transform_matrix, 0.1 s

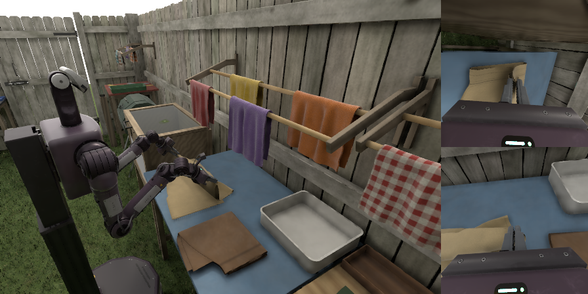R 542 -283 150, 77 -15 -62, -20 -98 -1, 2. L 590 167 103, 65 -14 -74, 73 -15 67, 8. Base. Camera -55 -1045 811, 58 69 -44, 76 -65 -1
right matrix: 0.606 -0.200 0.770 0.542 -0.129 -0.980 -0.153 -0.283 0.785 -0.007 -0.619 0.150; gripper: 0.002
left matrix: 0.205 0.728 0.654 0.590 0.979 -0.153 -0.136 0.167 0.001 0.668 -0.744 0.103; gripper: 0.008
base: 0.000 0.000 0.000

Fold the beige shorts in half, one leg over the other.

right matrix: 0.605 -0.202 0.770 0.541 -0.130 -0.979 -0.155 -0.283 0.786 -0.006 -0.619 0.164; gripper: 0.000
left matrix: 0.205 0.730 0.652 0.590 0.979 -0.153 -0.136 0.167 0.000 0.666 -0.746 0.102; gripper: 0.006
